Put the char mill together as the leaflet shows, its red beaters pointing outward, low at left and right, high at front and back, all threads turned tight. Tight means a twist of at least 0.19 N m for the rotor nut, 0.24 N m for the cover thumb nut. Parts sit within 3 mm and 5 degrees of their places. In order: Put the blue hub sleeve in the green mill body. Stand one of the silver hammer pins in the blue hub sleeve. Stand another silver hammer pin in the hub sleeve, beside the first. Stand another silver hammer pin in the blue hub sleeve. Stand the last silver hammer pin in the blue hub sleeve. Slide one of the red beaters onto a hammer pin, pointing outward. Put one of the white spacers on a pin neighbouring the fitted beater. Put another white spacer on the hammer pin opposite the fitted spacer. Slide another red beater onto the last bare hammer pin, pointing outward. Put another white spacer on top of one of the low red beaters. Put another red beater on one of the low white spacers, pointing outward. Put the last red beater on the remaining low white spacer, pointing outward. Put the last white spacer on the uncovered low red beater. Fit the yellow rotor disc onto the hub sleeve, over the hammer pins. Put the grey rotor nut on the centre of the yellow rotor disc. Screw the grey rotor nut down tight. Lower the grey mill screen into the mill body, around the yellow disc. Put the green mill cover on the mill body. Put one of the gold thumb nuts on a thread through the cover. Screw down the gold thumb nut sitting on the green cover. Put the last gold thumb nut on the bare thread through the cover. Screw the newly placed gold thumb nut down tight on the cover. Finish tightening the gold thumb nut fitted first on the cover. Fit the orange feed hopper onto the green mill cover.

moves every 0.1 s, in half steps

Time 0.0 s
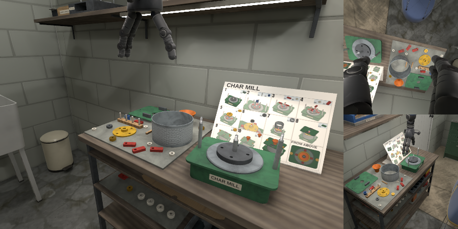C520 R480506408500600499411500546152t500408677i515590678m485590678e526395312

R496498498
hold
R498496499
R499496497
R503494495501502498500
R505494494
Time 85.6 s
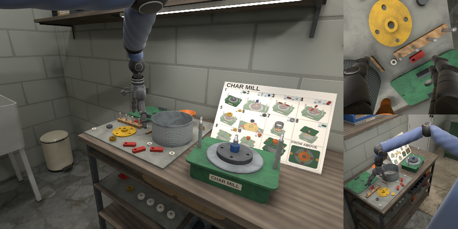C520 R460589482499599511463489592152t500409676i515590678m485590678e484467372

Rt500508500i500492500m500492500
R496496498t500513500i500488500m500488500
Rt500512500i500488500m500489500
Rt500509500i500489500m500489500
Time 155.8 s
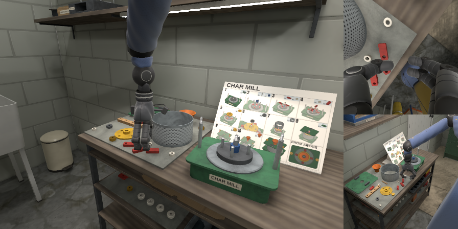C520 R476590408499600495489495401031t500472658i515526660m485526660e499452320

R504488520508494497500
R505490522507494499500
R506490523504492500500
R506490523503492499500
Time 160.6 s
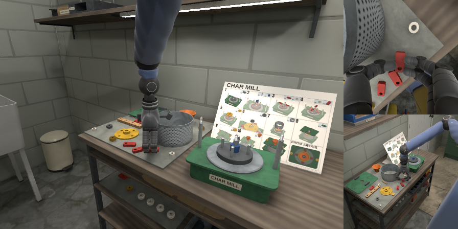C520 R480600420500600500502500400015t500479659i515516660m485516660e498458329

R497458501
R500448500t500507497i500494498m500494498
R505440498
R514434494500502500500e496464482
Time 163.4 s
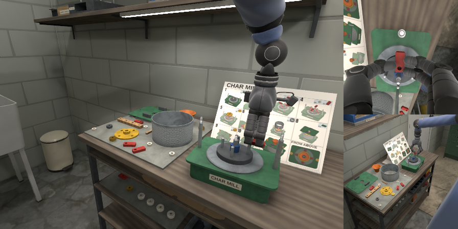C520 R565570382500600500450500414015t500478660i515516661m485516661e499449301

hold
R497496501
hold
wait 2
R495500502
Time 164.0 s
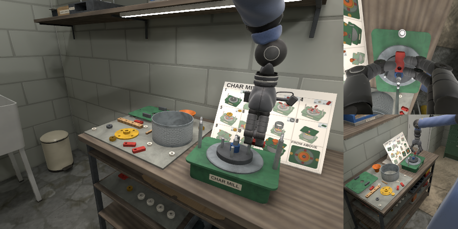C520 R565570382500600500450500414015t500478660i515516661m485516661e499449301

R495504502
R495508502
R496512500t500508495i500494496
R496520500
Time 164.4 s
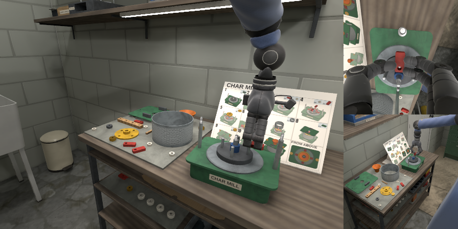C520 R565573382500600500450500414015t500478660i515516661m485516661e499450301

R497528501
R497532501e506534510
R496528498e508546502
R496520498
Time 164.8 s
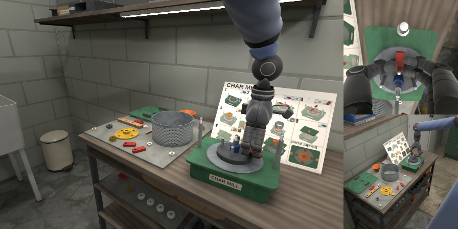C520 R565581382500600500450500413015t500478659i515516661m485516661e500456301

R498508499
R497498501501502498500
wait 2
R497500501500500500500t500506497i500495498m500496499
Rt500502499i500498499m500499499
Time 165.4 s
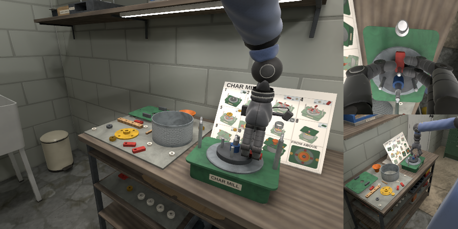C520 R565581382500600500449500414015t500478659i515516660m485516661e500457301

Rt500499500i500501500m500501500
Rt500497500i500502500m500502500
Rt500496500i500504500m500504500
Rt500495500i500505500m500505500
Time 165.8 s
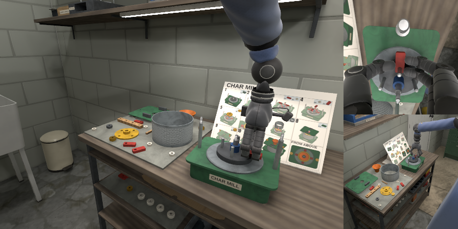C520 R565582382500600500449500414021t500475659i515519660m485519660e501458301

Rt500489501i500514500m500514500
R496494498t500486504i500520506m500520506
Rt500487507i500517508m500517508
hold
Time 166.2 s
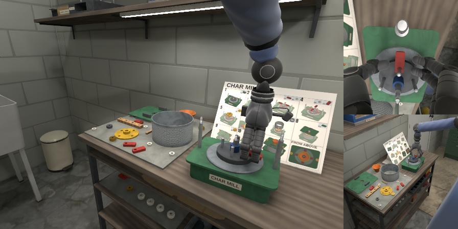C520 R565581382500600500449500414055t500461664i515538667m485538666e500457301

R497496501t500497503
Rm500503502
hold
hold
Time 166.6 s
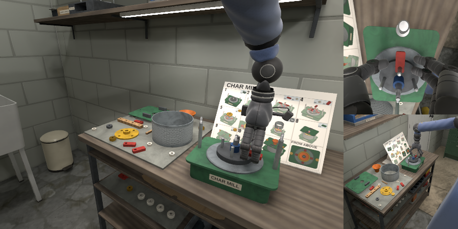C520 R565581382500600500449500414057t500459666i515540668m485538668e500457301

Rm500504502
hold
Rt500499501
Rm500505502
R496498500
R496494500
R493488501500498500500m500505501
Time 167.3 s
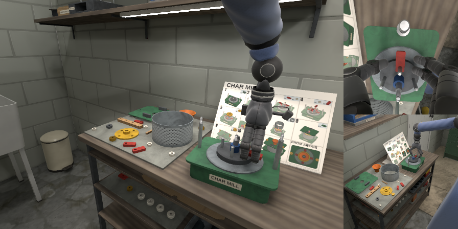C520 R565581382500600500449500414060t500458667i515540668m485541669e500457301

R490474506500496500500m500504501
R485462513500496500500m500499499
R476454522500492500500
R467450530500488500500m500497499
